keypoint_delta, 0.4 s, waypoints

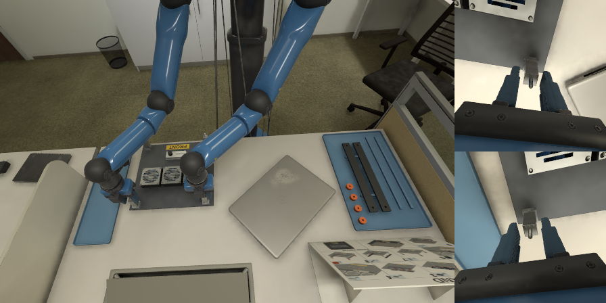R -414 775 324, 0 100 0, 100 0 4, 36. L -134 776 334, 0 100 -1, 100 0 4, 34. Base. Camera 1598, -5 83 56, 100 6 0

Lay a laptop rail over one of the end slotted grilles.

R542454496502500502502499498 L541455515501499498501500503 B500500500
